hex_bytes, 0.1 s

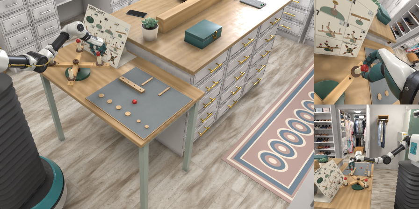R -339 1126 1652, 0 100 0, 95 0 32, 21, tips 14 28 124, 23 64 126, 7 64 125, -10 43 56, -22 42 51. Base. Camera 2088, 1 69 73, 100 -2 0

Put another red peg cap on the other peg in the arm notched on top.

800800800800800800ED280078D81A80D84081A80081A80D800800800800800800800800800
